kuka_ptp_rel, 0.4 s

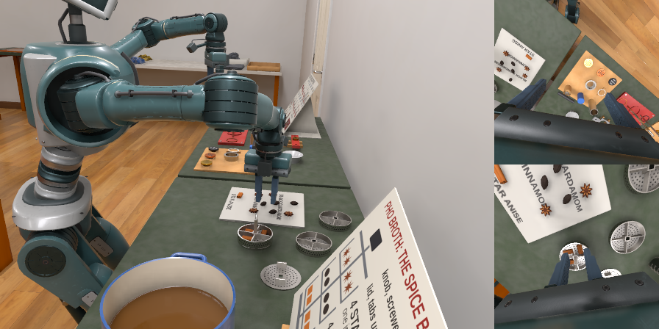R joints 102 46 -115 106 -87 72 2, 449 -207 105, 1 0 -100, 82 -57 1, 27. L joints 122 52 -103 105 112 -98 52, 424 240 310, 0 0 -100, 0 100 0, 110. Torso joints 390. Base. Camera 100 -1020 531, 32 88 -36, 95 -32 4

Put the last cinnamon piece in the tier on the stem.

R: PTP_REL {A1 -2.63, A2 -13.68, A3 2.14, A4 -4.55, A5 0.60, A6 -0.82, A7 7.94}
L: PTP_REL {A1 0.00, A2 0.01, A3 0.00, A4 0.07, A5 -0.01, A6 0.02, A7 0.05}
